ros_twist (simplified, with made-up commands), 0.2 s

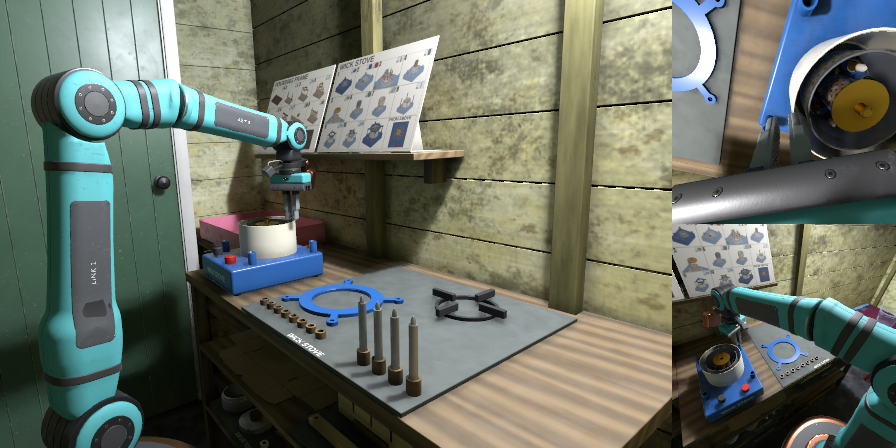R 629 202 192, 0 0 -100, -51 86 0, 12. Camera 25 -885 391, 56 81 -18, 82 -58 -4

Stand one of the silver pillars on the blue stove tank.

twist: {linear: {x: -0.068, y: -0.216, z: 0.012}, angular: {x: 0.00, y: -0.01, z: 0.26}}
gripper: {position: 0.029}
